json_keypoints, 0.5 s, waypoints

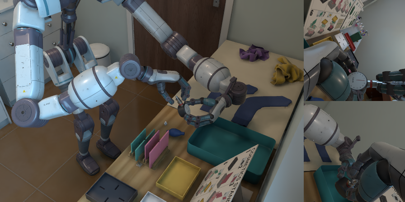R 690 24 972, 38 16 -91, 54 76 35, 32, tips 22 32 153, 34 84 154, 9 85 154. L 735 54 912, -76 -64 -1, -62 74 26, 47, tips 21 -24 153, 29 -93 155, 5 -89 154. Camera 1277 -725 1769, -53 54 -65, 72 70 0
{"right": {"points": [645.3, 4.9, 1081.7, 676.3, 4.2, 963.0, 704.3, 43.7, 981.3], "thumb": [21.5, 32.2, 153.3], "index": [33.7, 84.3, 154.3], "middle": [9.1, 84.6, 154.0]}, "left": {"points": [826.6, 130.9, 912.7, 714.0, 78.2, 920.5, 755.8, 28.8, 903.1], "thumb": [20.9, -23.8, 153.0], "index": [28.8, -93.3, 154.7], "middle": [5.1, -89.2, 154.1]}}

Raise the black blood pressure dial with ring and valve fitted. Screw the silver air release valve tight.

{"right": {"points": [641.6, 6.6, 1081.5, 676.9, 11.9, 965.6, 696.4, 39.4, 978.3], "thumb": [21.6, 40.9, 153.3], "index": [33.7, 76.2, 154.4], "middle": [9.0, 76.5, 154.0]}, "left": {"points": [826.7, 130.9, 912.9, 718.8, 72.6, 918.8, 751.2, 34.3, 905.3], "thumb": [23.6, -61.7, 142.0], "index": [28.3, -65.5, 147.8], "middle": [6.2, -79.0, 151.5]}}
